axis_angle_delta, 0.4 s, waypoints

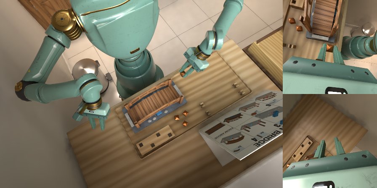R 498 -319 206, 45 -33 -83, -60 -80 -1, 30. L 430 147 123, 3 -57 -82, -100 -3 -1, 22. Base. Camera 715 -136 923, -34 6 -94, 45 89 -11

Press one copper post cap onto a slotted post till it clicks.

right position: 0.0 0.0 0.0
left position: -0.5 -4.8 4.0; rotation: 0.46 0.09 0.88 1.2; gripper: 0.0
base: 0.0 0.0 0.0
